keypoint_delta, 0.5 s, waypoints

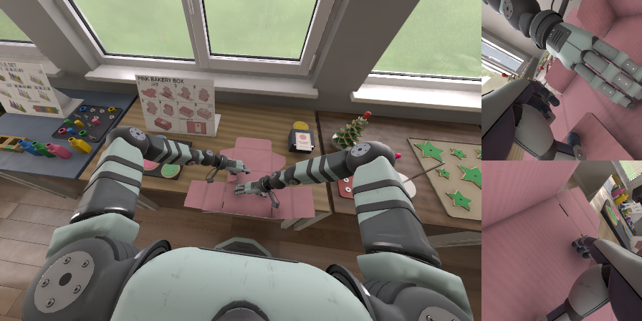R 46 740 265, -1 100 2, -99 -1 11, 81, tips 13 -31 89, 18 110 90, 3 112 90, -11 111 88. L 4 696 355, 32 94 8, -94 32 9, 29, tips 14 -11 91, 13 -68 91, 6 -36 62, -8 -34 56. Base. Head 7 58. Camera 738, 0 85 53, 100 0 0

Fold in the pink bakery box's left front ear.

R498510500512494496512504498t500501501i500500500m498486507r500500500 L466460505436498506432525506t499500500m500500499r500501499 B500500500
